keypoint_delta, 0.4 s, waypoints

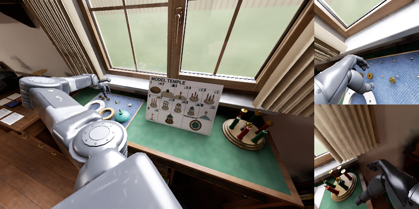R 606 383 115, -47 60 65, 83 4 56, 96, tips 15 -12 123, 21 106 124, 4 106 125, -13 107 122, -28 104 102. L -425 498 673, 1 100 0, 15 0 -99, 48, tips 15 -15 125, 24 -78 126, 6 -78 126, -10 -40 66, -22 -40 59. Base. Head 54 41. Camera 582, -3 68 73, 100 5 0

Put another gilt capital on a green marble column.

R500500500500500500500501501 L474531519500501495496501504t500500500i500500500r500500500l500500500 B500500500
